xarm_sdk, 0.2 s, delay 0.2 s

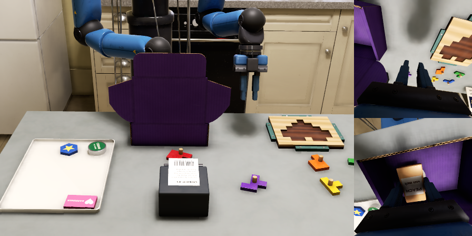R 316 -31 59, 0 -1 -100, 18 98 -1, 54. L 373 239 141, 34 -6 -94, 17 99 0, 24. Base. Camera 1508 -187 737, -86 16 -49, 17 98 1
right.set_servo_cartesian([316.2, -30.5, 58.5, -179.5, -0.2, 169.8])
right.set_gripper_position(489)
left.set_servo_cartesian([372.9, 239.4, 141.2, -179.9, 19.9, 170.4])
left.set_gripper_position(218)
base.move(0.0, 0.0, 0.0)

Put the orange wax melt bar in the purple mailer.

right.set_servo_cartesian([316.2, -30.7, 23.3, -180.0, -0.1, 169.7])
right.set_gripper_position(436)
left.set_servo_cartesian([372.8, 238.6, 141.4, -179.9, 20.0, 170.4])
base.move(0.0, -0.1, 0.0)
